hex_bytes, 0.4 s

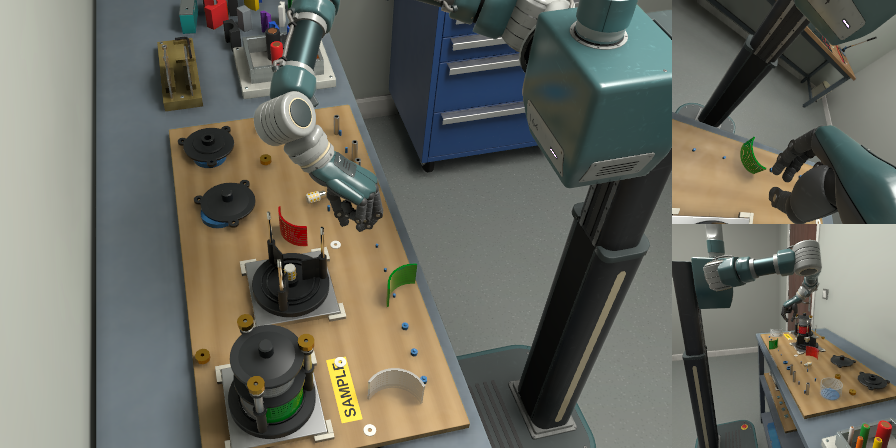R 26 890 843, -1 99 -12, 99 -1 -14, 12, tips 15 33 124, 24 61 125, 6 61 125, -10 40 66, -21 39 60. Base. Camera 1088, 0 73 68, 100 0 0

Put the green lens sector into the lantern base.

858A18A678C16D8B45DED800800800800800800800800800800800800800800800800800800
